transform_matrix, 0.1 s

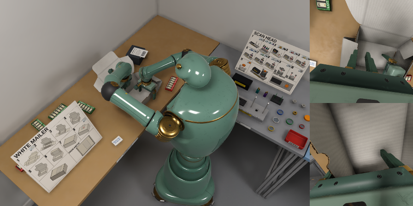R 447 -84 876, -2 0 -100, 100 3 -2, 109. L 526 59 1003, 16 0 -99, 3 -100 0, 24. Base. Camera -291 766 2301, 37 -46 -81, -78 -62 0
right matrix: -0.034 0.999 -0.017 0.447 0.999 0.034 0.000 -0.084 0.000 -0.017 -1.000 0.876; gripper: 0.109
left matrix: 0.986 0.031 0.162 0.526 0.031 -1.000 0.001 0.059 0.162 0.004 -0.987 1.003; gripper: 0.024
base: 0.000 0.000 0.000

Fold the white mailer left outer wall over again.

right matrix: -0.035 0.999 -0.034 0.447 0.999 0.035 0.000 -0.084 0.001 -0.034 -0.999 0.872; gripper: 0.110
left matrix: 0.987 0.031 0.156 0.526 0.030 -1.000 0.008 0.059 0.156 -0.003 -0.988 1.001; gripper: 0.000
